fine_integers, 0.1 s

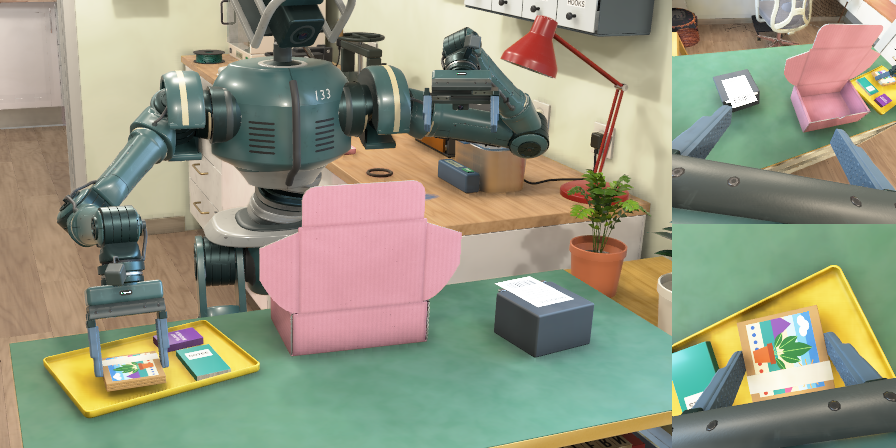R 639 -365 32, 42 3 -91, 9 -100 1, 86. L 353 264 308, 77 -30 -56, -38 -92 -4, 110. Base. Camera 1960 -426 697, -91 26 -32, 27 96 2
63924,-36512,3238,-30520,-1367,-6731,8572,35283,26377,30813,25949,-5455,13817,11000,0,0,0

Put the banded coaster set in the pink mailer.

62103,-34216,5828,-30150,-1029,-6825,8439,35255,26400,30816,25945,-5453,13822,11000,-5,-2,0
